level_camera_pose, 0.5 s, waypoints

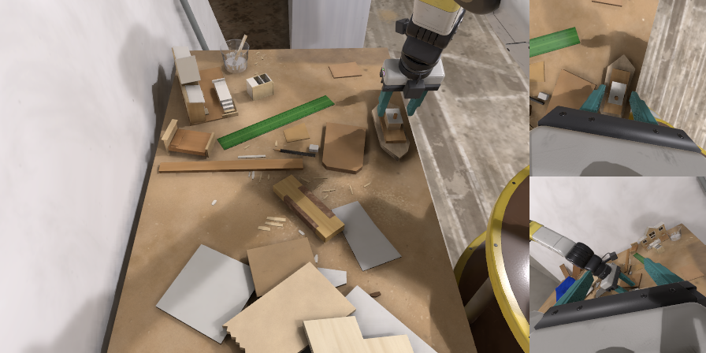R 390 428 823, -91 23 -35, -25 37 89, 110. L 276 642 727, 0 97 26, 100 0 0, 55. Camera 714, -2 77 64, 100 3 0
R597607456409523465475537589110 L569660432500597526600500500055

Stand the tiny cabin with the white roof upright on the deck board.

L569637429500597526600500500055
